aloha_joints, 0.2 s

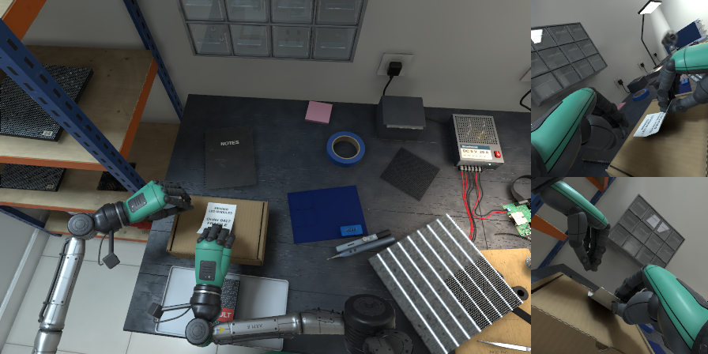R joints 47 15 -81 102 -46 -100 87, 515 -2 109, 71 -24 -66, 62 -21 75, 0, tips 15 43 124, 21 54 125, 4 53 126, -12 48 121, -27 50 109. L joints 51 30 -38 73 114 -58 -67, 593 51 132, 8 -62 -78, -27 74 -62, 0, tips 14 -42 123, 22 -51 126, 4 -49 125, -13 -51 122, -28 -53 109. Torso joints 218. Base. Camera 254 -105 862, 45 -6 -89, -24 -97 -5
[0.894, 0.524, -0.660, 1.268, 1.990, -1.019, -1.171, 0.00, 0.014, -0.042, 0.123, 0.022, -0.051, 0.126, 0.004, -0.049, 0.125, -0.013, -0.051, 0.122, -0.028, -0.053, 0.109, 0.824, 0.265, -1.409, 1.789, -0.809, -1.750, 1.519, 0.00, 0.015, 0.043, 0.124, 0.021, 0.054, 0.125, 0.004, 0.053, 0.126, -0.012, 0.048, 0.121, -0.027, 0.050, 0.109, 0.218, 0.000, 0.000, 0.000]

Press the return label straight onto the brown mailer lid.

[0.876, 0.467, -0.707, 1.282, 1.946, -0.940, -1.158, 0.01, 0.015, -0.044, 0.123, 0.021, -0.048, 0.125, 0.004, -0.049, 0.125, -0.013, -0.051, 0.122, -0.028, -0.053, 0.109, 0.806, 0.265, -1.396, 1.787, -0.774, -1.740, 1.523, 0.00, 0.015, 0.051, 0.122, 0.020, 0.047, 0.123, 0.005, 0.048, 0.123, -0.012, 0.048, 0.121, -0.027, 0.050, 0.109, 0.219, 0.000, 0.000, 0.000]
